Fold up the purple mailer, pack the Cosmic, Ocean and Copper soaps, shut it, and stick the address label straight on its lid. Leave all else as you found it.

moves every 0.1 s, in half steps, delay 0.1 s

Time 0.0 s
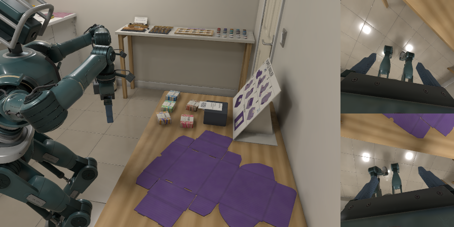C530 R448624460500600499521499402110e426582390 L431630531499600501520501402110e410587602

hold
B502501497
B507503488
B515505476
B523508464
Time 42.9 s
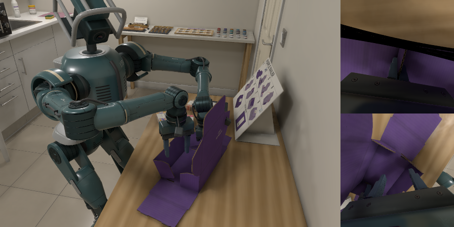C530 R507650434503600497401503484062e445591392 L545676469519598489449500414003e538611549

R467508478504576502500
R467506478506574503500
R470506480506566503500
R475506487504552502500
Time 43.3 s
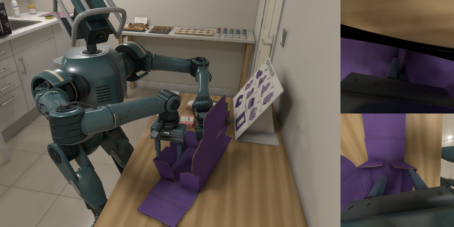C530 R500651429501600499406502535062e438591388 L545676469519598489449500414003e538611549

R487506492502530502500
R499504496500512502500
hold
hold
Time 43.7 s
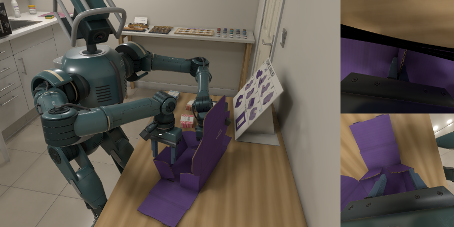C530 R498651429501600500412501548062e436591387 L545676469519598489449500414003e538611549

R502502498
hold
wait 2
R504522499
R508538497
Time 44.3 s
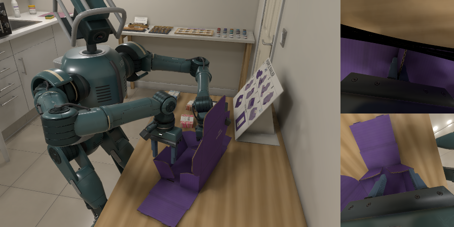C530 R498652428501600499412501548062e436592387 L545676469519598489449500414003e538611549

R519534492e513510506
R530518484500502500500e515504508
R539510481e519504510
R541512479e519506510
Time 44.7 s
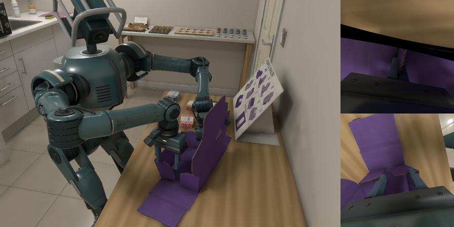C530 R503657426500600500413500549062e439593388 L545676469519598489449501414003e538611549

R541514479
R535518480
R524522487
R515526492
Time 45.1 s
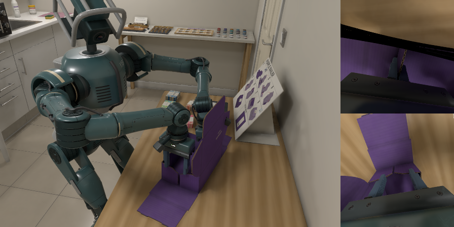C530 R509658423500600500413500548063e442595390 L545676469519598489449501414003e538611549

R509526495
hold
R509524495
hold
L504506499500500500500
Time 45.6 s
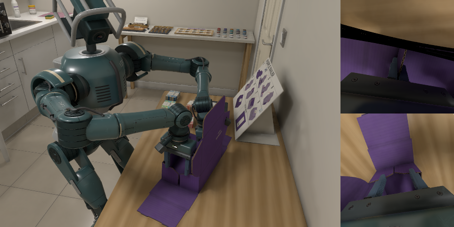C530 R509659423499600501412498548064e443595390 L545676469519598489449501414003e538611549

hold
hold
hold
L502506498500500502500
